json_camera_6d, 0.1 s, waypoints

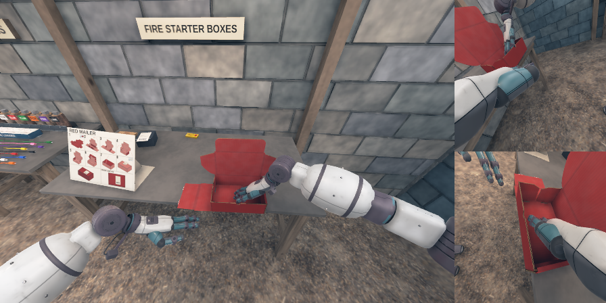R 146 264 711, 18 91 36, -77 -10 63, 37, tips 73 128 92, 37 177 120, 7 194 119. L -237 369 630, 14 82 56, -88 36 -30, 51, tips 75 -112 84, 38 -177 119, 6 -189 126. Base. Camera 1457, 0 -78 -62
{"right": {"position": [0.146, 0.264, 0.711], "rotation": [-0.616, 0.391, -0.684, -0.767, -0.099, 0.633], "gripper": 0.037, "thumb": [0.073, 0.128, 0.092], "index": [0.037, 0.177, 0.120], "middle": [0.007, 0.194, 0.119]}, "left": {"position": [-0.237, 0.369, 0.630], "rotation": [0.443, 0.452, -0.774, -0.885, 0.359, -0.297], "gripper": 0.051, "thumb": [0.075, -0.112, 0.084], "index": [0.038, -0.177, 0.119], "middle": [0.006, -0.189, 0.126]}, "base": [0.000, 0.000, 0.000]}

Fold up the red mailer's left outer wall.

{"right": {"position": [0.150, 0.279, 0.713], "rotation": [-0.609, 0.377, -0.697, -0.752, 0.003, 0.659], "gripper": 0.022, "thumb": [0.072, 0.128, 0.093], "index": [0.037, 0.177, 0.120], "middle": [0.010, 0.164, 0.147]}, "left": {"position": [-0.237, 0.379, 0.650], "rotation": [0.443, 0.451, -0.775, -0.885, 0.358, -0.298], "gripper": 0.050, "thumb": [0.076, -0.112, 0.084], "index": [0.038, -0.177, 0.119], "middle": [0.007, -0.189, 0.126]}, "base": [0.000, 0.000, -0.001]}
